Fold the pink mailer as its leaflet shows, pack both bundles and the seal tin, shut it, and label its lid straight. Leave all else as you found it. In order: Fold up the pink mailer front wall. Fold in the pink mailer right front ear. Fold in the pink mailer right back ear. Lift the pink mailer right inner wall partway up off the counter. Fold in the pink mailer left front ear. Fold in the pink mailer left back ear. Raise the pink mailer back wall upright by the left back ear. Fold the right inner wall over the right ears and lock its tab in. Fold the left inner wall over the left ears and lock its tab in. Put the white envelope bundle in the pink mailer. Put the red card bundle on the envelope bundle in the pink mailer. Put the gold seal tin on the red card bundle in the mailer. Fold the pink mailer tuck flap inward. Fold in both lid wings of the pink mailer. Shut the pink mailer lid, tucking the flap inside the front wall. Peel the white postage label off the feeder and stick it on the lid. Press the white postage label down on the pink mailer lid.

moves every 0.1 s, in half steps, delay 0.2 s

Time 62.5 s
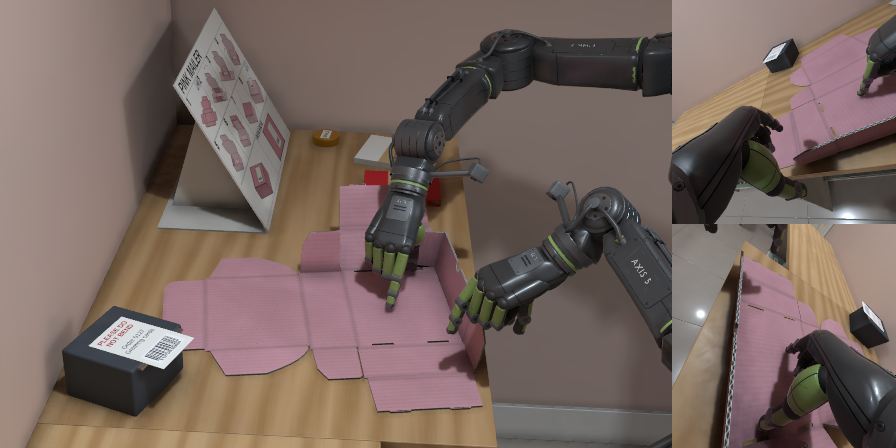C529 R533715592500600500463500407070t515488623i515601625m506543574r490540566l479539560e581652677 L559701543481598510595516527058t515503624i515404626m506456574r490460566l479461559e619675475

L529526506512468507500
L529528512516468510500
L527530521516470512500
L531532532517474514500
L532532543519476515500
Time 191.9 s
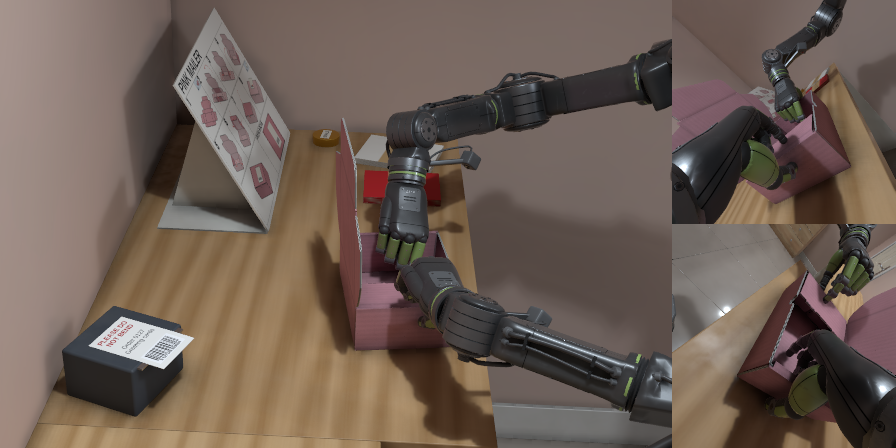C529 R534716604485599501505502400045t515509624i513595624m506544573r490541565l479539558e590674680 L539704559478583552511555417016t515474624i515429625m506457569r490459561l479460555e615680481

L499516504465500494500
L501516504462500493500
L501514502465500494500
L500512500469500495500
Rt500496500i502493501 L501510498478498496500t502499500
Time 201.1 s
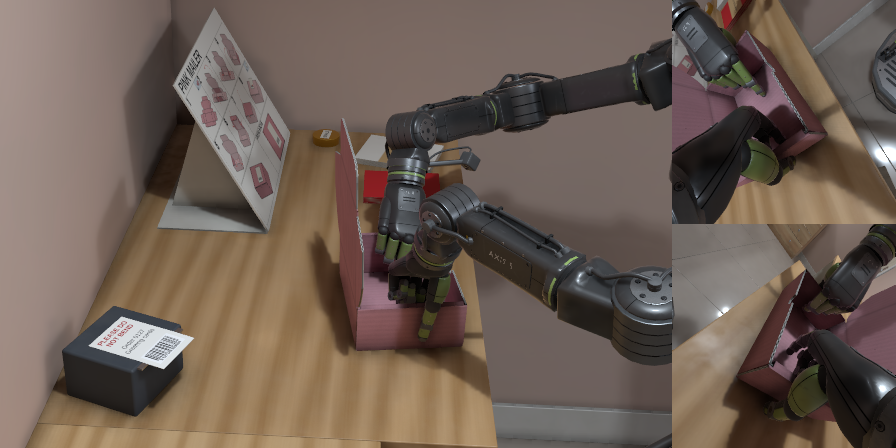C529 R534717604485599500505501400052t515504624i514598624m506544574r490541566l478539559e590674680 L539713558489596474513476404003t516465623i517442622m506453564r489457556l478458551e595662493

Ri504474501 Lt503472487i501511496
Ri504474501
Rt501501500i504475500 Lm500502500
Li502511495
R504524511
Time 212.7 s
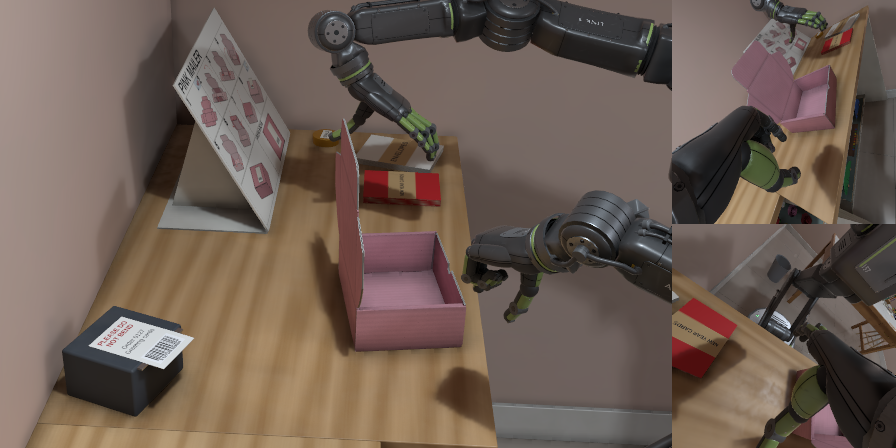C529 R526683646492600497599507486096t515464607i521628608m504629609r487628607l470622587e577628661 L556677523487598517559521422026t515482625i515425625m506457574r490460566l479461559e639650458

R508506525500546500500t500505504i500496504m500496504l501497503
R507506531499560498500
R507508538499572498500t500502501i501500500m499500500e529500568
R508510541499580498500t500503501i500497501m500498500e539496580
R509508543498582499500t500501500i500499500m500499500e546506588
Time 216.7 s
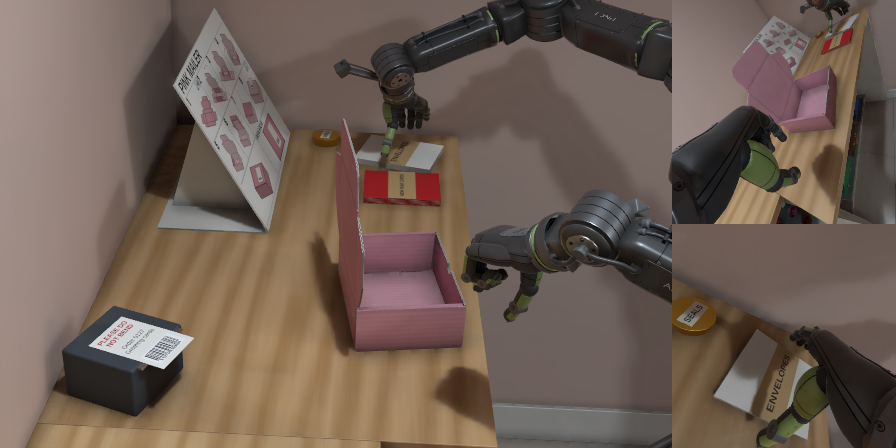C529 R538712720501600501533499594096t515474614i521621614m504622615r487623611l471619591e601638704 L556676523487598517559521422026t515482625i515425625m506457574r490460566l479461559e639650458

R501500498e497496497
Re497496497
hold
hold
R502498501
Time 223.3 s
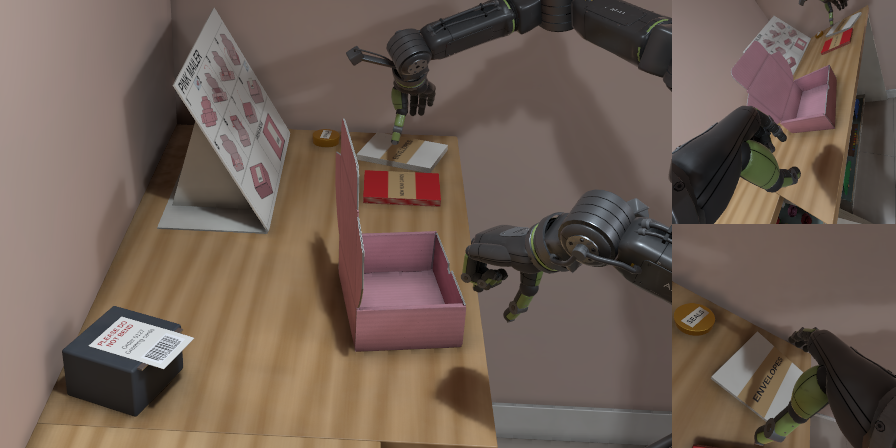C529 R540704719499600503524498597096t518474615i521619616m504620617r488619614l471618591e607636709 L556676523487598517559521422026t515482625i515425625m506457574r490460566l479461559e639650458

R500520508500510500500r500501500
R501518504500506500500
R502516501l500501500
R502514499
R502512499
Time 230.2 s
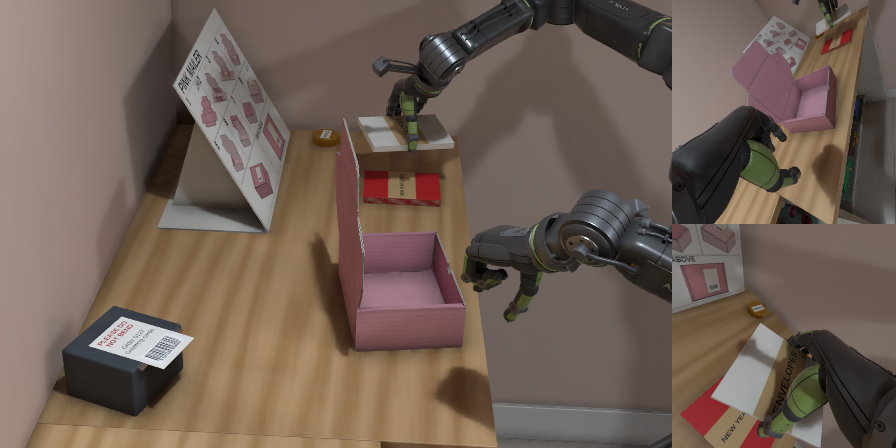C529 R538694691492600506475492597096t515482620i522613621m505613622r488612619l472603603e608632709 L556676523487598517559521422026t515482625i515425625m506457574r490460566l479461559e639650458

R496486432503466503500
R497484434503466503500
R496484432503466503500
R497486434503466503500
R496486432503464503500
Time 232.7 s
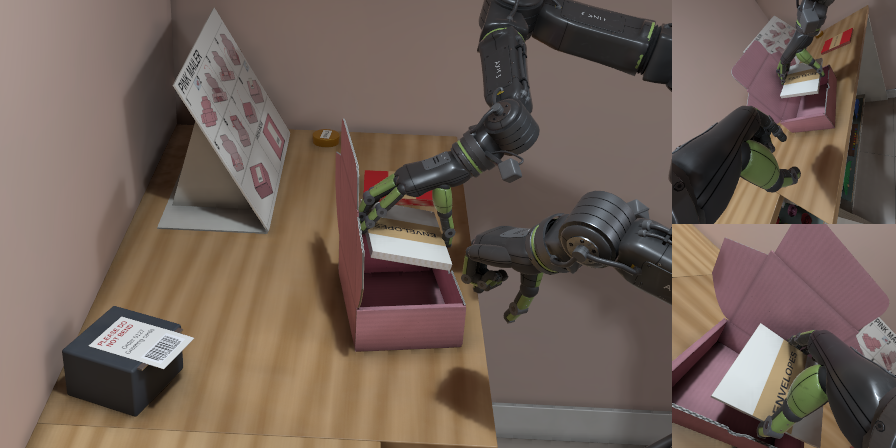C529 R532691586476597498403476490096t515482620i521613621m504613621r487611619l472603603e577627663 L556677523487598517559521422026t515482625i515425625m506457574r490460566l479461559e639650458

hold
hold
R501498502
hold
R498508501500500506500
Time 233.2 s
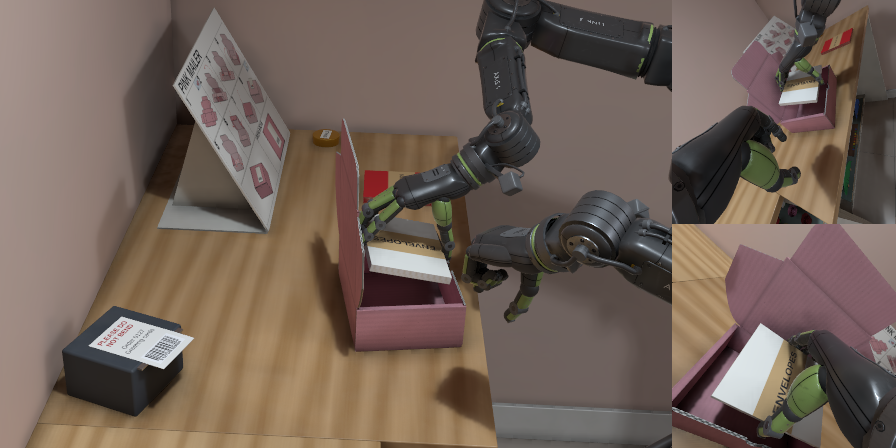C529 R532693582476597498403476490096t515482620i521613621m504613621r487611619l472603603e576628659 L556676523487598517559521422026t515482625i515425625m506457574r490460566l479461559e639650458

R492528502498500515500e495520491
R493542504499500517500e494526487
R497542503499500509500
R501542502498500501500
R503542503499500498500t496513503i500482506r501489503
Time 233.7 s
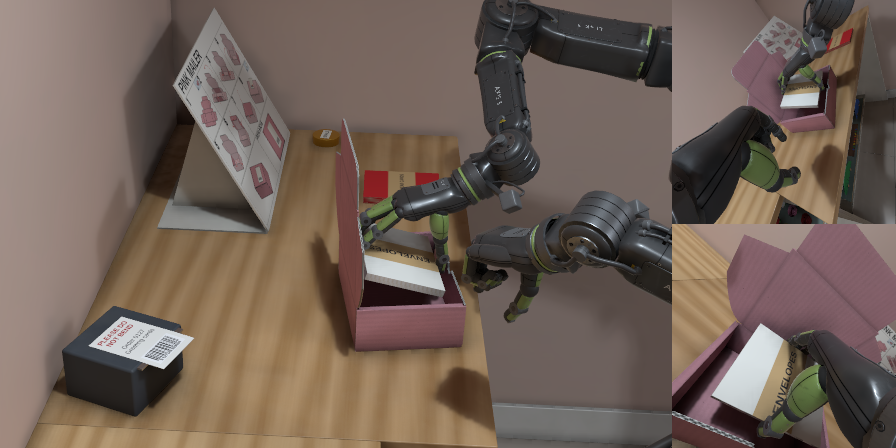C529 R530698582468595497406468490096t515482620i521613621m504613621r487611619l472603603e575632657 L556677523487598517559521422026t515482625i515425625m506457574r490460566l479461559e639650458

R505536503501500496500
R504530501500500494500
R502524501500500494500
R501518502500500494500e499506496
R501510502500500494500e498498494 Le498494501
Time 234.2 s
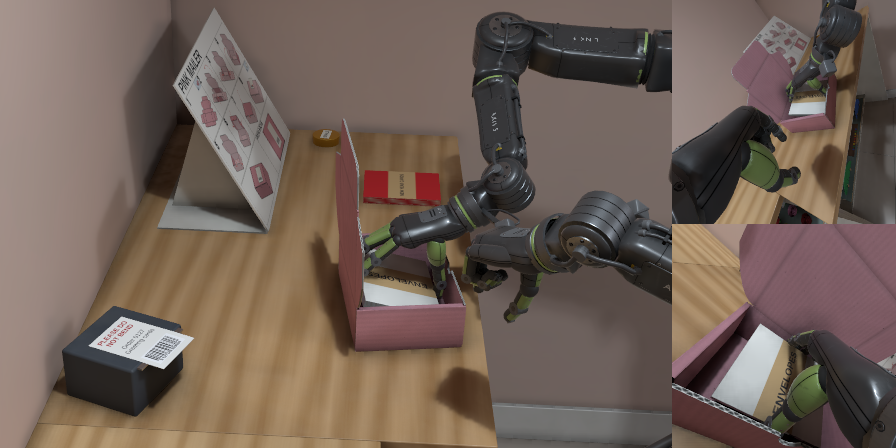C529 R530709582470595497405470491096t515481620i521613621m504613621r488611619l472603603e575640656 L556677523487598517559521422026t515482625i515425625m506457574r490460566l479461559e639650458

hold
hold
hold
hold
hold
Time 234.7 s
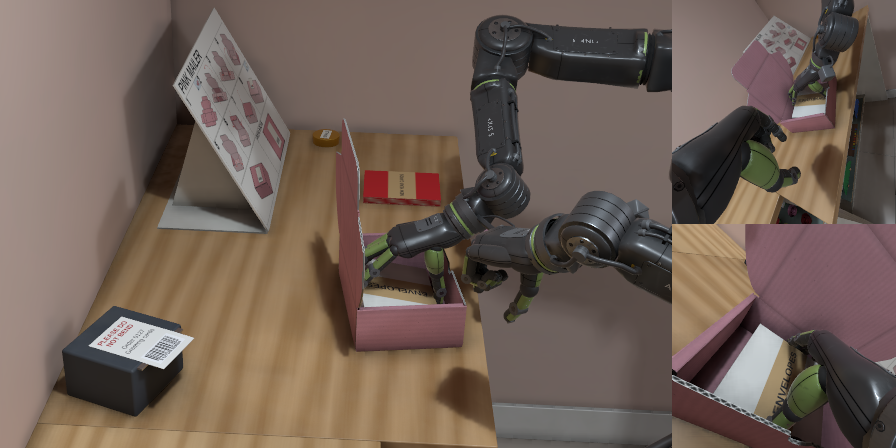C529 R530713582474597497404474490096t515481620i521613621m504613621r488611619l472603603e574640656 L556677523487598517559521422026t515482625i515425625m506457574r490460566l479461559e639649458

hold
R502498506
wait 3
Rt498507502i500492503m500499500r500495502
Rt501500500i500499500m500501500r500500501
R501498502t500498499i500502499m500502499r500502499l500502498
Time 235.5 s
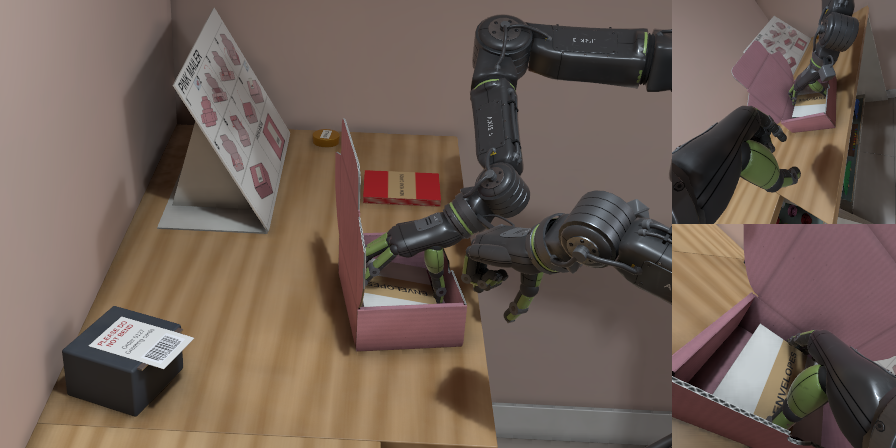C529 R530713582474597497404474490096t515481620i521613621m504613621r488611619l472603603e574640656 L556677523487598517559521422026t515482625i515425625m506457574r490460566l479461559e639649458

Rt500496498i500503498m500504497r500503498l500504497
Rt502494496i500509494m500507495r500509494l500511492
Rt500495496i500505495m500508494r500506495l500510493
Rt499496497i500503497m500509495r500503497l500507495
Rt498496497m499508496l500503498
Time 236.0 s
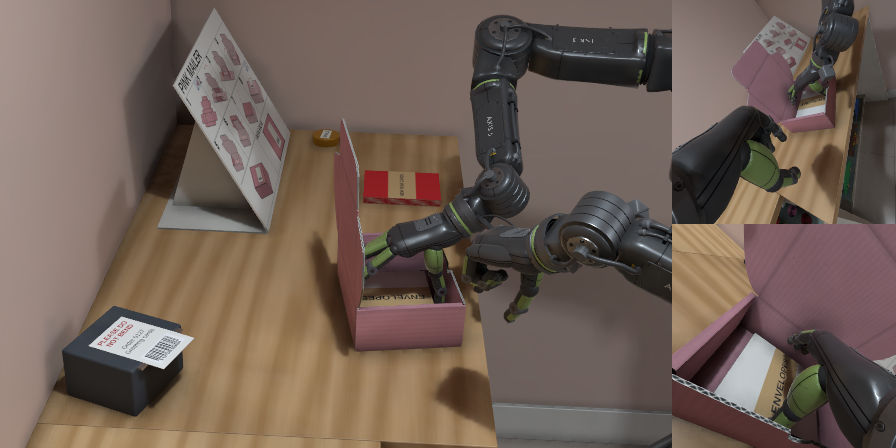C529 R530713582474597497404474490096t515478618i521617619m504615619r487616617l472608600e574640656 L556677523487598517559521422026t515482625i515425625m506457574r490460566l479461559e639649458

R502496501501500502500i500499500m499503500
R502494501500500506500t501501500i500497501m500502500l500501499
R502490501499500509500t501507503i500495503m500499501
R502486501497500511500t501513505i499493503m500497500
R503480503499500511500m500496501
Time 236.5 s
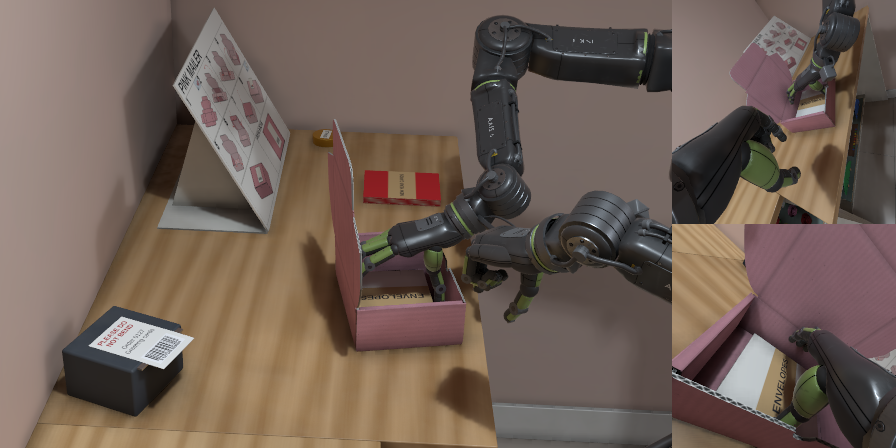C529 R530712582472596498405472490096t514477616i521618616m504620616r487619614l472615594e574640656 L556677523487598517559521422026t515482625i515425625m506457574r490460566l479461559e639649458

R503476503t500492497i500504499m500499502
R501478502t500487495
R501488502t500489495
Rt500496498i500501499
Rt500498499
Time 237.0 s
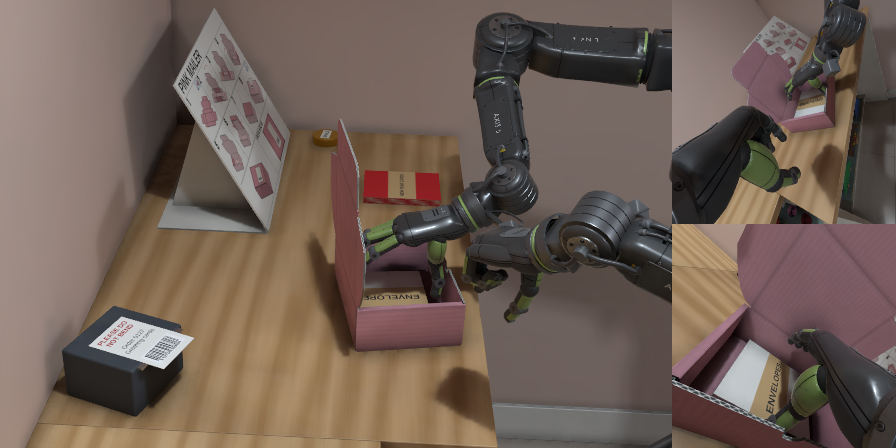C529 R530708582466594497406466491096t515479618i521617618m504618618r487619614l472614595e575639657 L556677523487598517559521422026t515482625i515425625m506457574r490460566l479461559e639649458

hold
R502476501t503500500i500499501m500499501r500499501l499500500
R501440502i500499501e504460505
R505414511t500501500m500499500e509440516
R515408529l500501499e516440539
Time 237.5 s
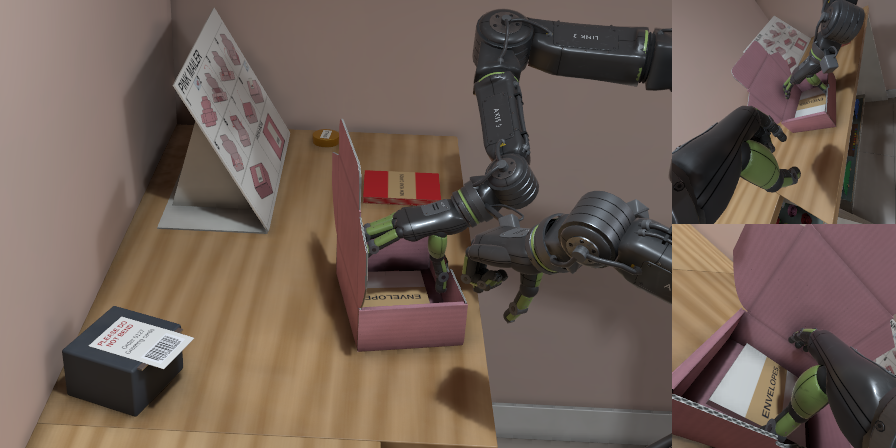C529 R530704582466594497406466491096t517476616i521617617m504618619r487619614l472614595e575638657 L556677523487598517559521422026t515482625i515425625m506457574r490460566l479461559e639649458

R516422554502492499500e526448565
R511448576503478497500t499500500e540462597
R504472587506470494500e549480613
R497484587506466494500e557486606
R494490583506464494500
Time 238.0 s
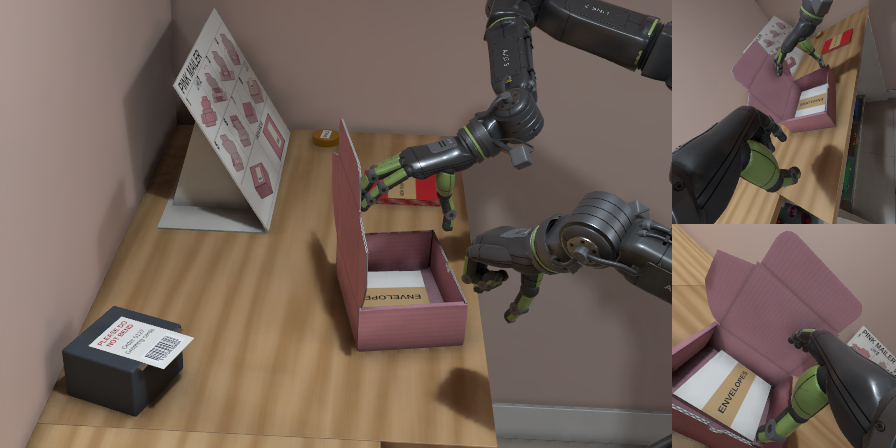C529 R533685595468595495408468480096t516477616i521617618m504617618r487618615l472613596e581624672 L556677523487598517559521422026t515482625i515425625m506457574r490460566l479461559e639650458

R495490581508464491500
R495488579506464494500
R497490578506464494500
R496490576506466494500e549492544
R496490568507470496500
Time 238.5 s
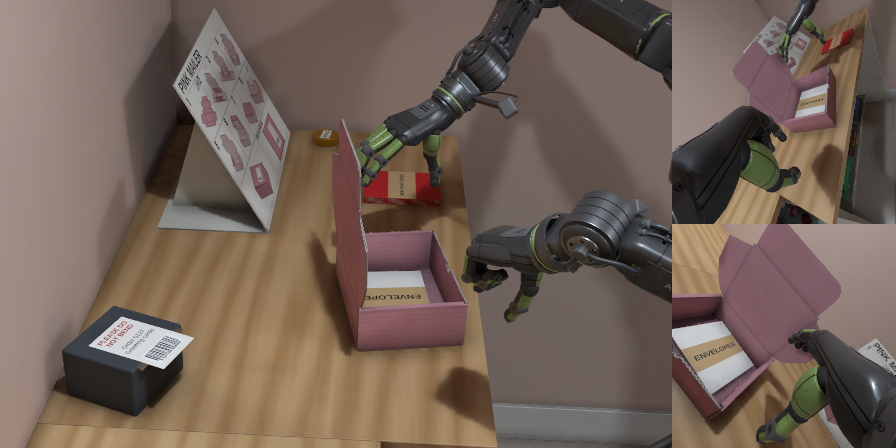C529 R532683618477597492418476448096t515477616i521617618m504617618r487618615l472613596e598621697 L556676523487598517559521422026t515482625i515425625m506457574r490460566l479461559e639650458

R495494566507470496500e530516530
R498500570506468494500e527542534
R504506574506466494500e524548530
R509510579506464494500
R514516579506462494500
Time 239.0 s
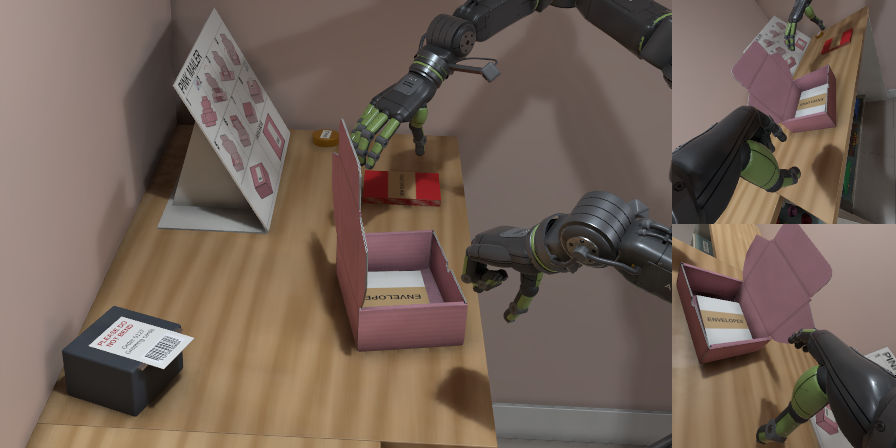C529 R531682637485598492436484425096t515477616i521617618m504617618r487618615l472613596e609624707 L556677523487598517559521422026t515482625i515425625m506457574r490460566l479461559e639650458

R516524581506462494500
R516528581506464494500
R517530583507464496500
R517530583509464495500e495506497
R516532581508464493500
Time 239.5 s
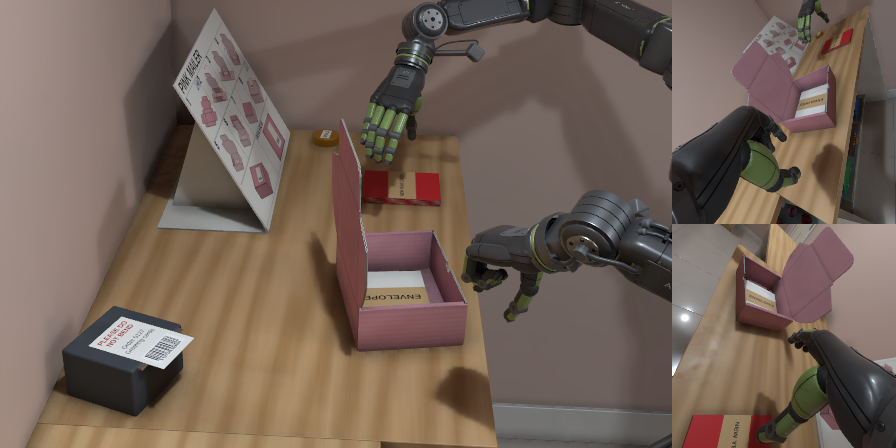C529 R535688660493600493464491407096t515477616i521617618m504617618r487618615l472613596e613634712 L556676523487598517559521422026t515482625i515425625m506457574r490460566l479461559e639650458

R517536576508464493500
R514550559507472496500
R509564537503484497500
R505570515502492499500
R501568504
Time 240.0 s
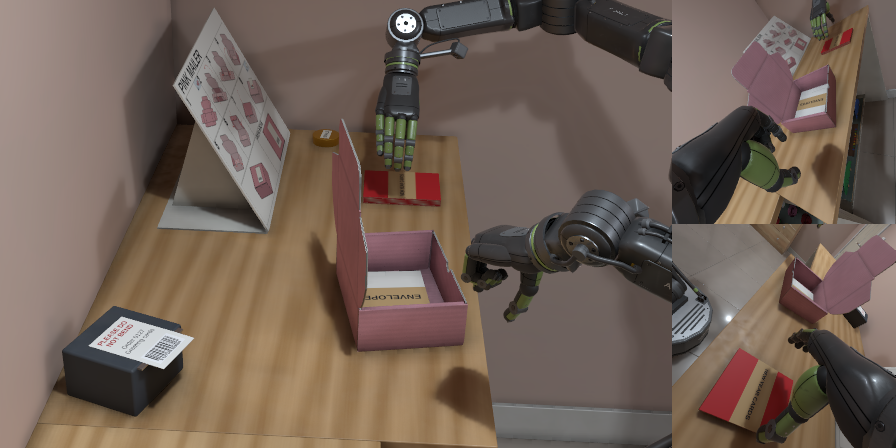C529 R539700680499600498493498400096t515477616i521617618m504617618r487618615l472613596e610638711 L556676523487598517559521422026t515482625i515425625m506457574r490460566l479461559e639650458

R500544500
R502514499
hold
hold
hold
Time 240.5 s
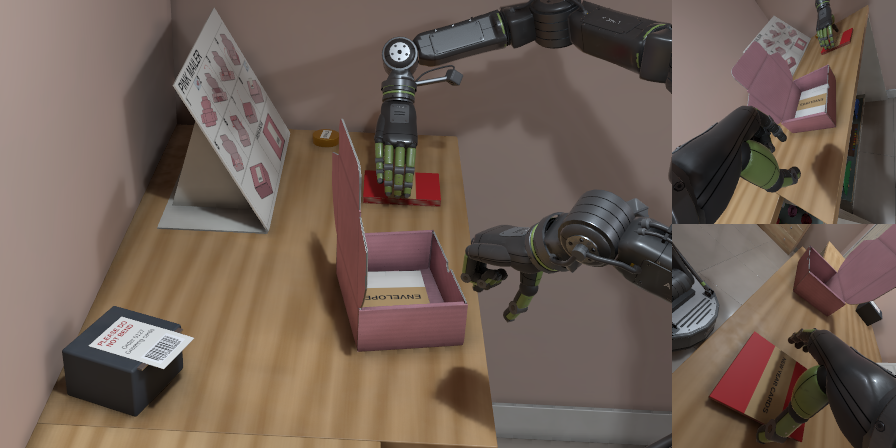C529 R539712681500600499495499400096t515477616i521617618m504617618r487618615l472613596e608643709 L556676523487598517559521422026t515482625i515425625m506457574r490460566l479461559e639650458

hold
hold
R501498498
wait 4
R503502503
R506506505
R506508505e496496499
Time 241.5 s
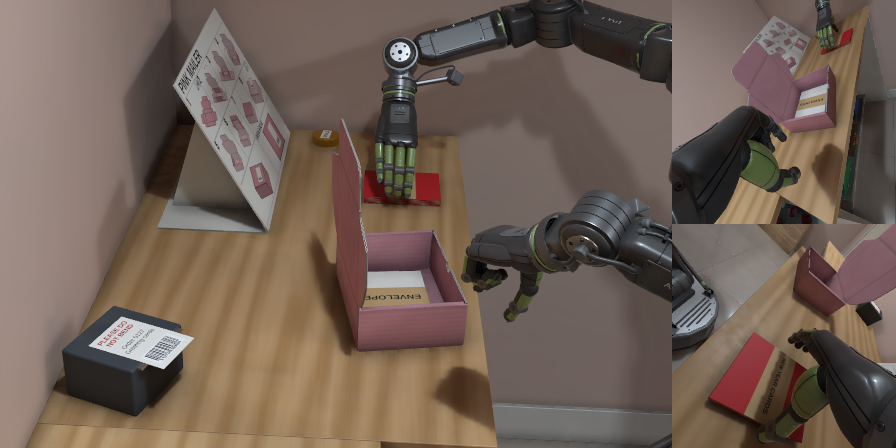C529 R539712681500600499495499400096t515477616i521617618m504617618r487618615l472613596e608643709 L556676523487598517559521422026t515482625i515425625m506457574r490460566l479461559e639650458

R502506501e495494497
R500506500500502500500e497500497
R502508499e498504499
R502508499500500500500e499504498
R502508499
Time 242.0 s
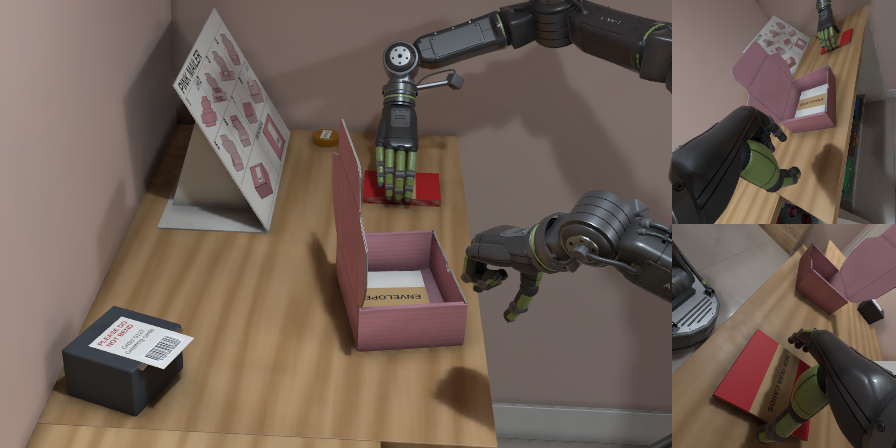C529 R540715682500600499495499400096t515477616i521617618m504617618r487618615l472613596e607643709 L556676523487598517559521422026t515482625i515425625m506457574r490460566l479461559e639650458

R502508499
R502508499
R502508499
R502506499
R502508499
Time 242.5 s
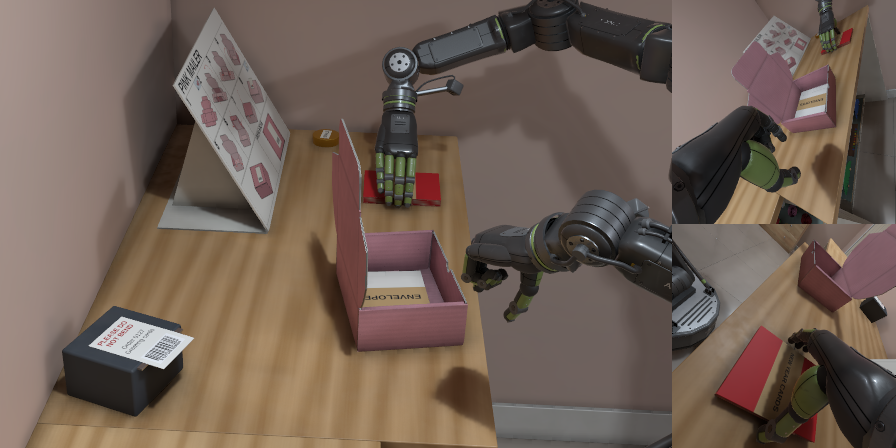C529 R540718682500600499495499400096t515477616i521617618m504617618r487618615l472613596e607644708 L556676523487598517559521422026t515482625i515425625m506457574r490460566l479461559e639650458

R502510499t502499501
R502496499m500500501
Rt500500501
hold
R502500501t498501500
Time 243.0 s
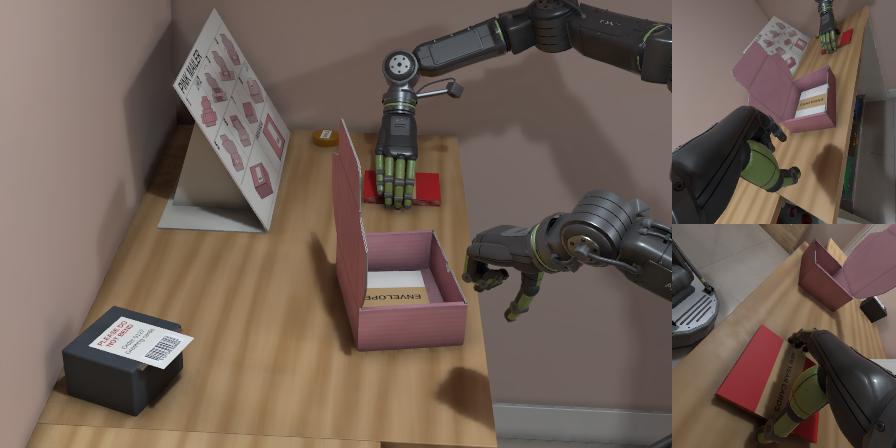C529 R540718681500600499495499400096t516476617i521617618m504617618r487618615l472613596e607645708 L556676523487598517559521422026t515482625i515425625m506457574r490460566l479461559e639650458

Rt497501500
hold
Rt499508505i500488507m500489507r500489507l500490507
Rt500512506i500487507m500487506r500488507
Ri500485506m500486506r500487505l500491506
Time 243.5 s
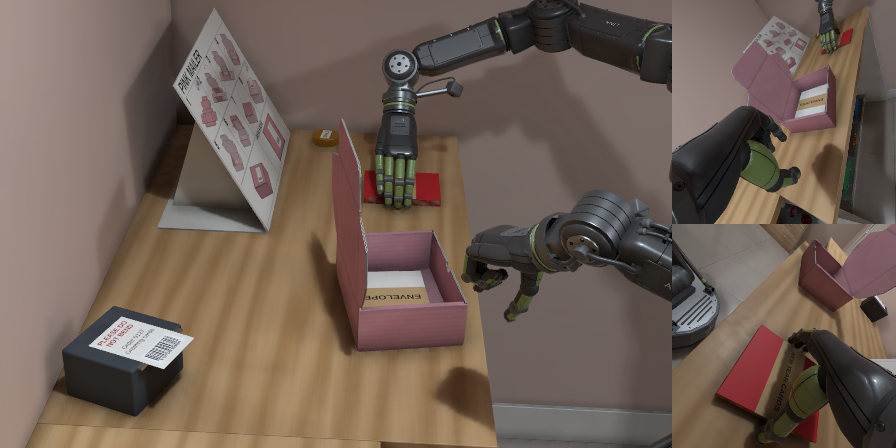C529 R540718682500600499495499400096t515476617i521617618m504618619r487618615l472613596e607645708 L556676523487598517559521422026t515482625i515425625m506457574r490460566l479461559e639650458

Rt501507502i500496501m500493501
Rt501514505i500495502m500498500r500497500
R504506505
R503502503t500515505
Rt500514504r500497501
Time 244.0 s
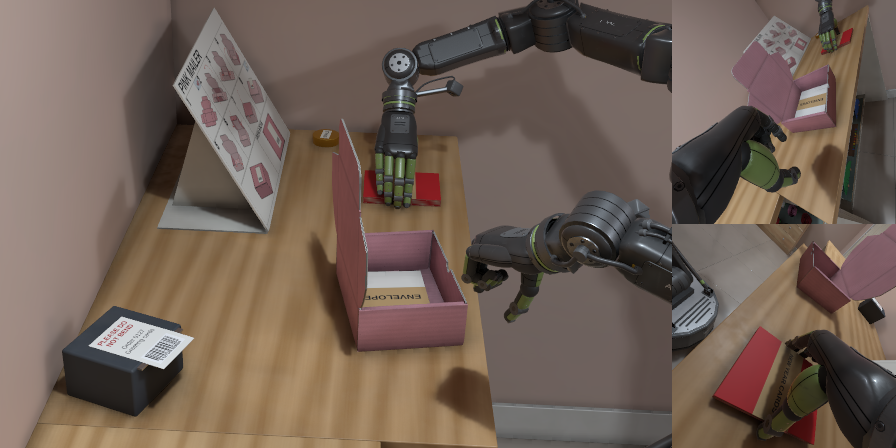C529 R540718681500600498495498400096t515480620i521608623m504612623r487604621l472602604e607645708 L556677523487598517559521422026t515482625i515425625m506457574r490460566l479461559e639650458

hold
R502502501
Ri500492503m500497501
R502500501
Rt500514504i499491503r500495501
hold
Rt500516505i499490504m500496501
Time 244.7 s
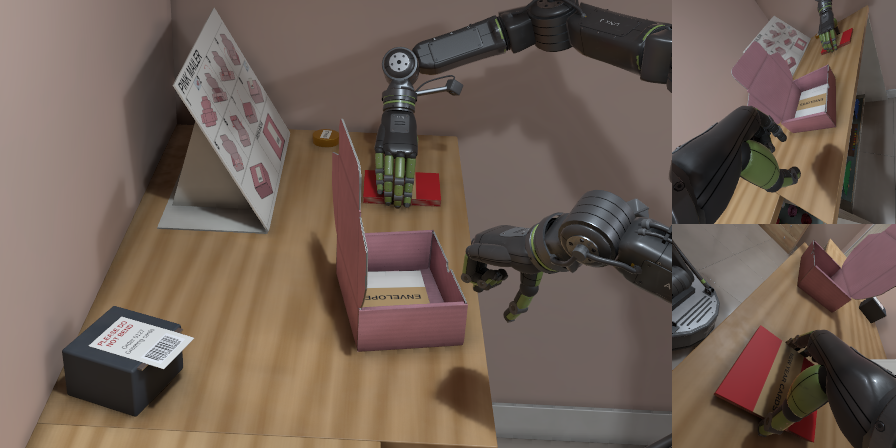C529 R540717682500600499495499400096t515483621i521609623m504612623r487606621l472602604e607645708 L556676523487598517559521422026t515482625i515425625m506457574r490460566l479461559e639650458

Rt500518505
Rt500519505i500488504r501495502
R502500501
R502498501
R502494501
R502488499
R502482499t499519505m500497501r500496501
R502476499t499520505m500497500
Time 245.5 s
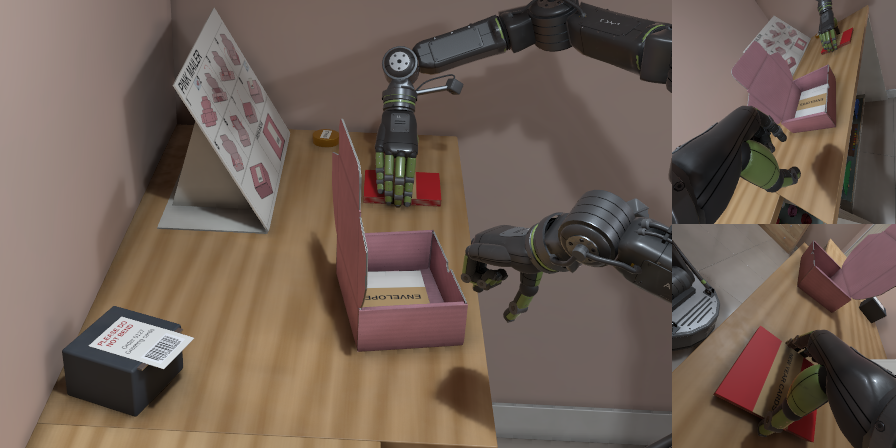C529 R540717682500600499495499400096t515483621i521609623m504608624r488606622l472602604e607644709 L556677523487598517559521422026t515482625i515425625m506457574r490460566l479461559e639650458

R502470499t499521505i500487504
R502466499t499523505r501495501
R503454489500506500500
R505436469499520502500t500524505i499486504m500497501r501494502
R505432455497530503500
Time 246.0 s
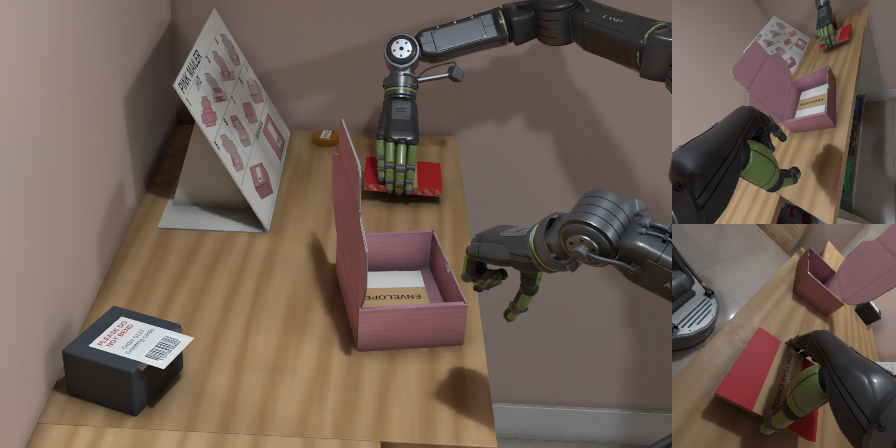C529 R540710682500600499494499400096t514484621i521609623m504608623r488607621l472602604e609642710 L556676523487598517559521422026t515482625i515425625m506457574r490460566l479461559e639650458

R500446452497532503500e527480515
R496462453497534503500e517482509
R492474452497536503500e517484507
R490478453495536504500t499522505m500496501
R490480455495534504500
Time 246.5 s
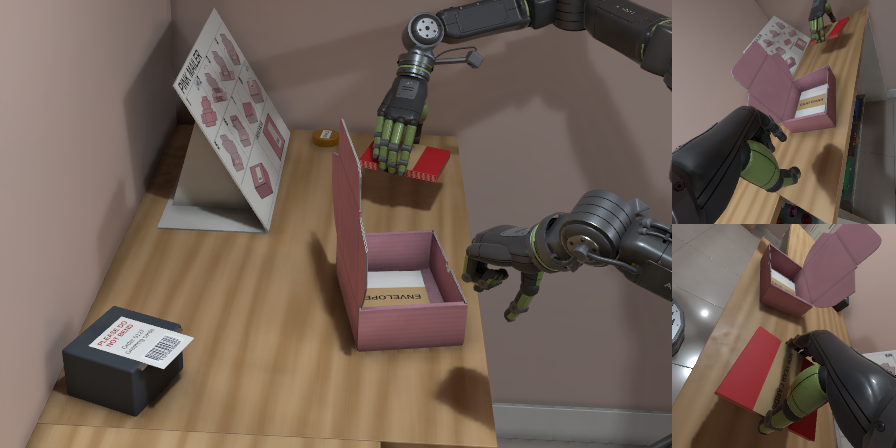C529 R539696669497600497466496406096t515484622i521609623m504608624r488607622l472602604e616637714 L556676523487598517559521422026t515482625i515425625m506457574r490460566l479461559e639650458

R490478455497534503500
R490478455497534503500
R492478452497534503500
R492480452494536502500
R491480449494536502500
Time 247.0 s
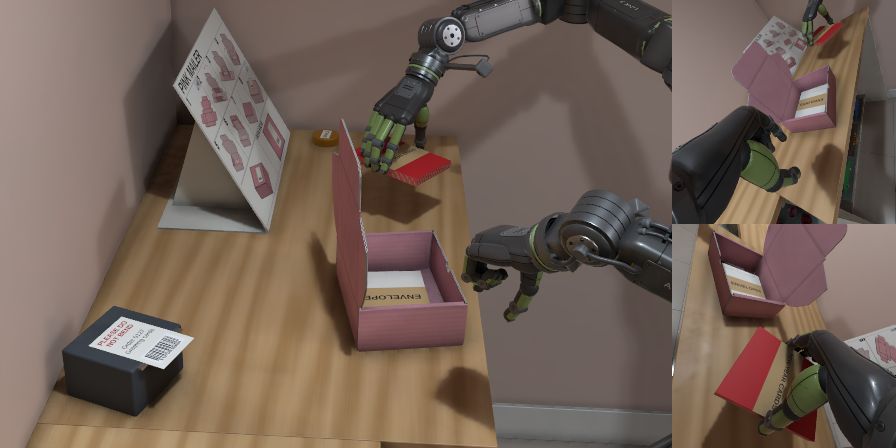C529 R535691657492600496437492422096t514484621i521608623m504607624r488607622l472602604e618633714 L556676523487598517559521422026t515482625i515425625m506457574r490460566l479461559e639650458

R493482444497534503500
R494482439497534503500
R496484432497536503500e460484471
R497486423497536503500
R499490415495532504500
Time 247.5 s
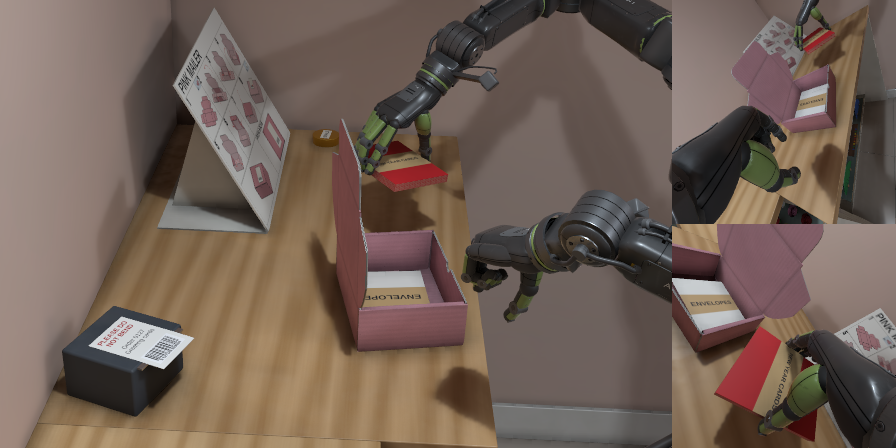C529 R532687641488599496416488447096t514484621i521608623m504607624r488607622l472602604e612627710 L556676523487598517559521422026t515482625i515425625m506457574r490460566l479461559e639650458

R501494408495528504500
R505500406497524503500
R507500408497524503500t499522505i500486504r500494501e434488422
R508500410496522501500e440484414
R507502412498520501500
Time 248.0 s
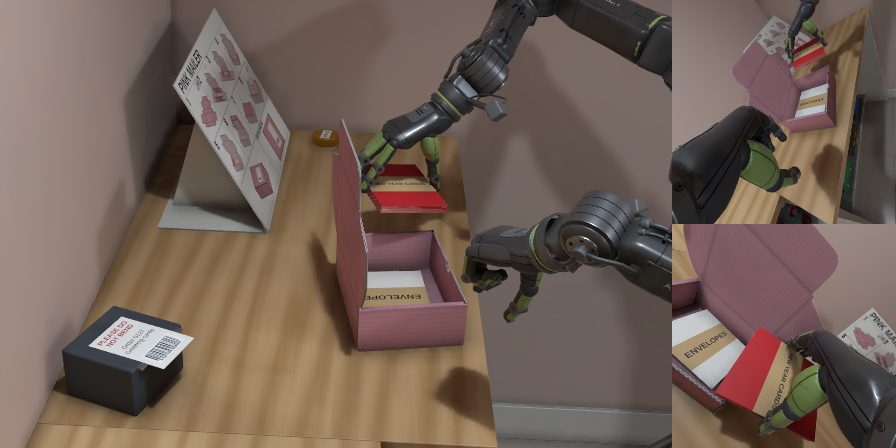C529 R532686617484599497405484472096t514484621i521608623m504607624r488606622l472602604e596625696 L556677523487598517559521422026t515482625i515425625m506457574r490460566l479461559e639650458

R505508419498516501500
R502510424499510502500
R498516434
R496518440e476510436
R498520444e480512441
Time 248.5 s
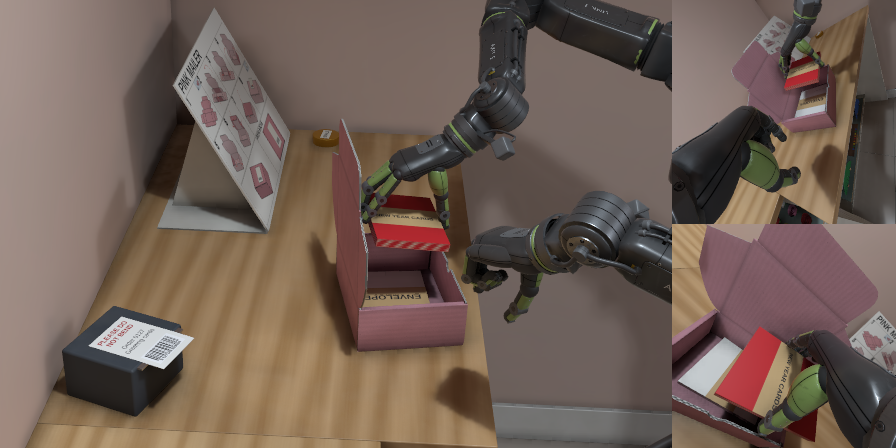C529 R532688593483598498403482486096t514484621i521608623m504607624r487606622l472602604e581624673 L556677523487598517559521422026t515482625i515425625m506457574r490460566l479461559e639650458

R499516456e485512452
R500506479t499521505r500493502
R501500498
hold
hold
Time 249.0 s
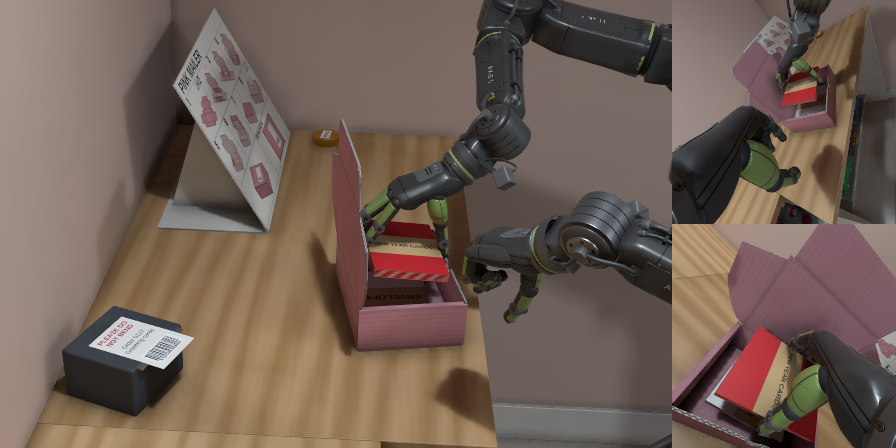C529 R531693582482598498403482486096t514483621i521608623m504607624r487606622l472602604e577626659 L556677523487598517559521422026t515482625i515425625m506457574r490460566l479461559e639650458

hold
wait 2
R501498504
R501496504500502500500
R503496503
hold
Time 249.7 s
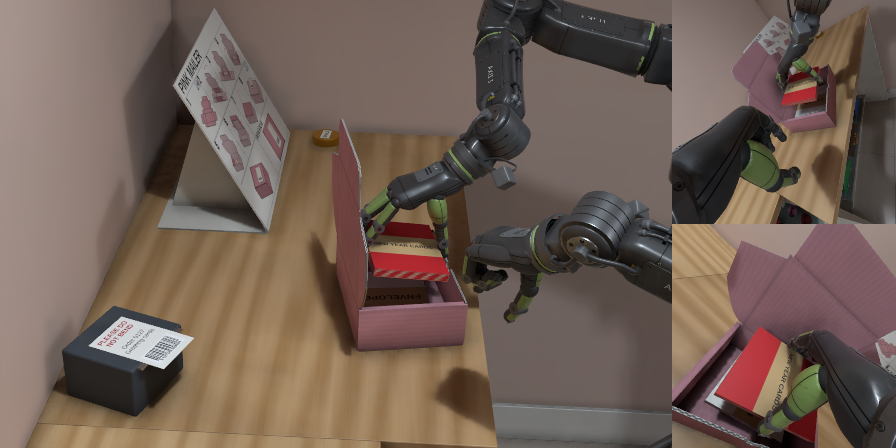C529 R531693582482598498403482486096t514483621i521608623m504607624r487606622l472602604e577627660 L556677523487598517559521422026t515482625i515425625m506457574r490460566l479461559e639650458

R501500502
R497516503499500502500t498520505i500487504r501494501
R493536504498500507500
R493546504
R499544502499500498500e495524491
R502540501500500494500e496516489
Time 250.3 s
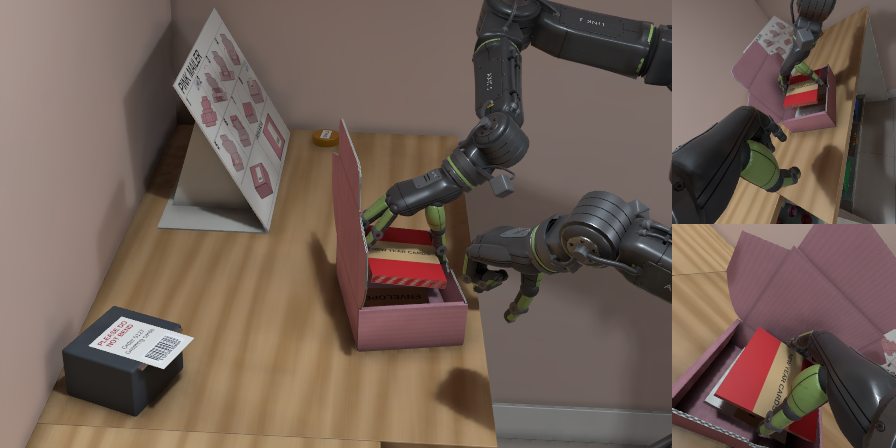C529 R530697582480598498403480487096t514483621i521608623m504607624r488606622l472602604e576630659 L556677523487598517559521422026t515482625i515425625m506457574r490460566l479461559e639650458

R502538501501500491500
R503530503501500491500
R501522504501500489500t500521505r500494502
R501518502501500489500
R500514500501500489500
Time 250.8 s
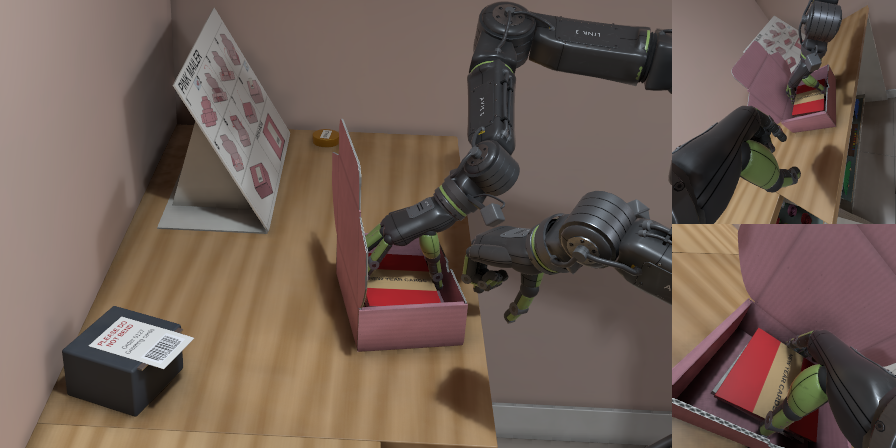C529 R530709583486599498402486487096t513482621i521607624m504607624r488606622l472602604e575635658 L556677523487598517559521422026t515482625i515425625m506457574r490460566l479461559e639650458

R502508501
hold
hold
R501498502t501520505
Rt501516504i499490503r500495501
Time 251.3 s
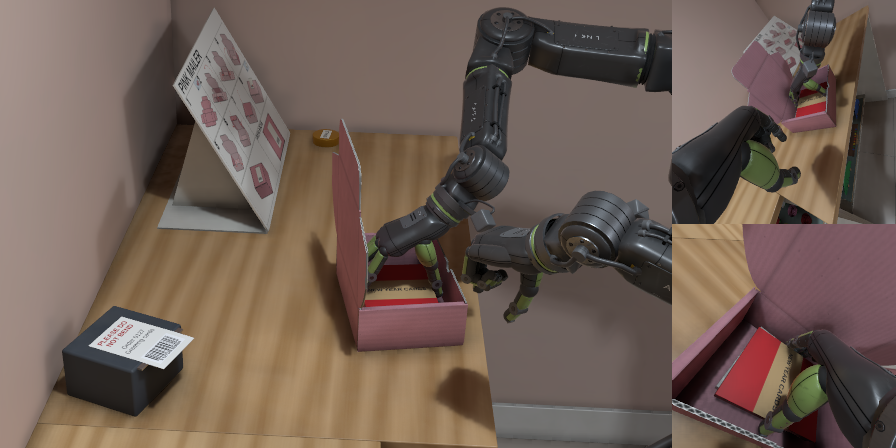C529 R530712583493600499401493487096t514483621i521608624m504607624r487606622l472602604e575637657 L556677523487598517559521422026t515482625i515425625m506457574r490460566l479461559e639650458

Rt500506502i500496501m500499500r500498500
Rt499499500i500501500m500501500r500501500
Rt499497498i500503498m500503498r500503499l500502499
Rt499495497i500505497m500505497r500504498l500504497
Rt500495497i500505497m500507496r500507496l501506496
Rt500499499i500503498m500508496
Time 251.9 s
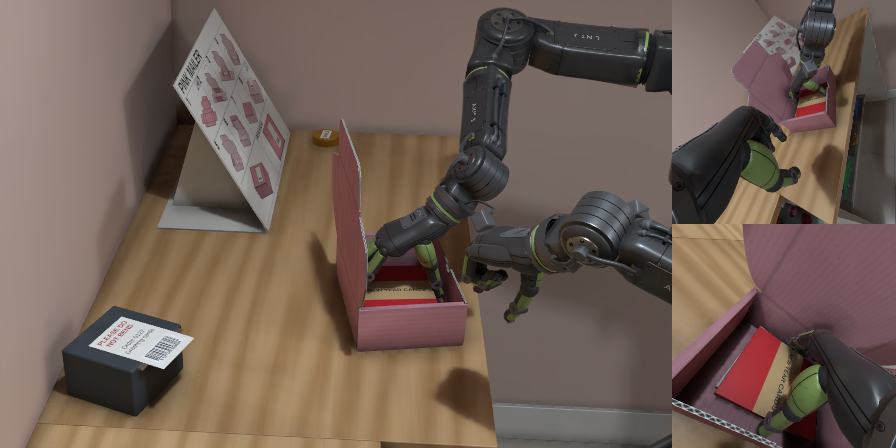C529 R530713583493600499401493487096t514481620i521609623m504608624r487608622l472602604e575637657 L556677523487598517559521422026t515482625i515425625m506457574r490460566l479461559e639650458

Rt501500499m500509496l500506496
Rt501500499m499509497
R501494502500500506500m499509497
R503488503498500515500t501497499l499503498
R505482503496500520500t501498499i500499500m500504498l499503498
